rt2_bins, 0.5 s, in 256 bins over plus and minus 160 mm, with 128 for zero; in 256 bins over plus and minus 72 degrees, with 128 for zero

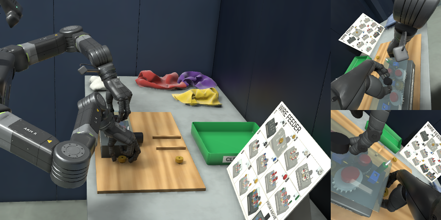R 492 -100 29, 0 0 -100, 100 -5 0, 39, tips 15 20 124, 24 73 125, 6 74 125, -10 40 66, -21 39 59. L 478 37 122, 0 0 -100, -66 75 0, 23, tips 14 -28 125, 24 -67 126, 6 -66 125, -10 -43 56, -22 -42 51. Base. Camera 340 -1445 762, 19 91 -38, 98 -18 8

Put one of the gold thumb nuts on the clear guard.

0 128 128 128 128 128 128 197 128 136 128 127 121 128 128 121 128 128 128 128 128 128 128 128 128 128 128 128 128 171 128 130 128 128 127 128 128 127 128 128 129 133 128 129 132 128 128 128
